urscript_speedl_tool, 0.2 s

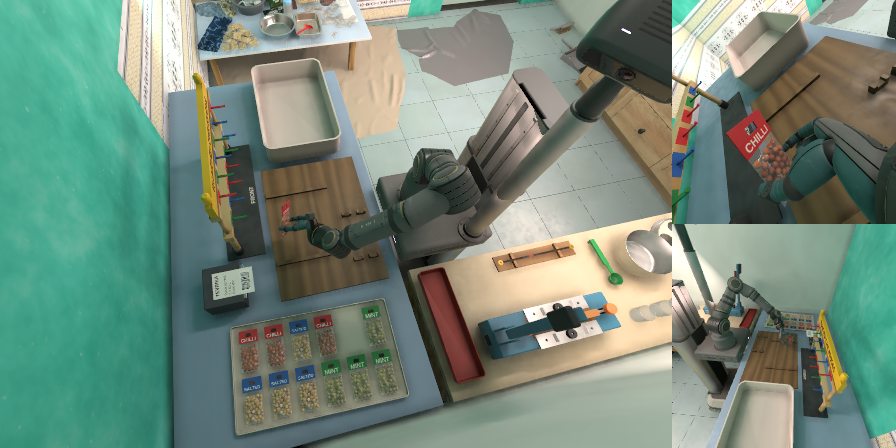R -120 897 438, -94 32 12, 29 59 75, 32, tips 12 7 104, 13 66 105, 5 37 58. Base. Camera 1001, 3 90 44, 100 -3 0

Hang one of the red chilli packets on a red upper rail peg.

speedl(in_tool([0.182, 0.094, 0.106, 0.36, 0.09, -0.44]), a=5)
rq_move(201)
set_thumb([0.000, 0.000, 0.000])
set_index([0.000, 0.000, 0.000])
set_middle([0.000, 0.000, 0.000])
set_base([0.000, 0.000, 0.00])
